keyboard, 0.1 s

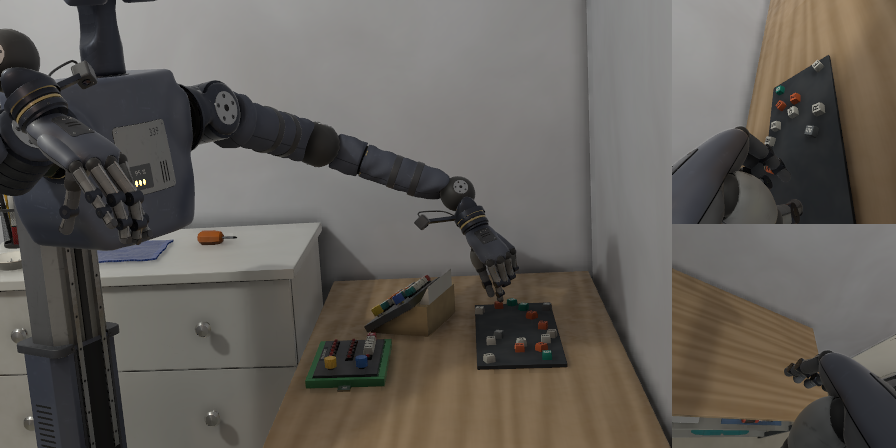R -286 233 1178, 0 100 0, 85 0 -52, 96, tips 15 -12 123, 21 106 124, 4 106 125, -13 107 122, -28 104 102. L 281 603 2060, 17 98 7, -36 0 93, 11, tips 15 -29 124, 16 -65 126, 6 -43 75, -10 -40 66, -21 -39 59. Base. Camera 675, -2 21 98, 100 7 0

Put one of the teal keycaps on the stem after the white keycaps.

L> d16 f1 w18 q8 l1
